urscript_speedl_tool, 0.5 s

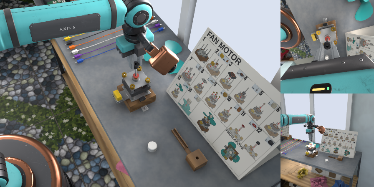R -16 729 651, 0 100 0, 87 0 49, 21. Camera 926, 0 81 58, 100 0 0

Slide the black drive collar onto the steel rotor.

speedl(in_tool([0.000, 0.002, 0.030, 0.00, 0.00, 0.00]), a=5)
rq_move(255)
